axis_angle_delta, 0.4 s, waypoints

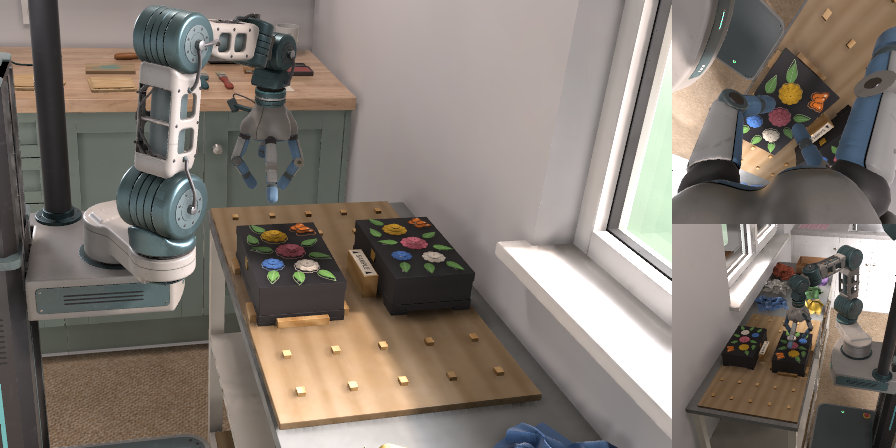R 345 69 225, 0 -1 -100, 99 -11 0, 40, tips 0 -29 158, 124 0 138, 0 30 158, -124 0 138. Base. Camera 45 -1431 837, 26 87 -42, 96 -25 7

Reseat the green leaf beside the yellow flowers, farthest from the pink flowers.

position: -0.4 1.4 -2.7; rotation: -0.06 -0.03 1.00 21.3; gripper: 2.1; thumb: 0.0 0.9 -0.1; index: -0.1 0.0 0.1; middle: 0.0 -1.1 -0.2; ring: 0.1 0.0 0.1
base: 0.0 0.0 0.0
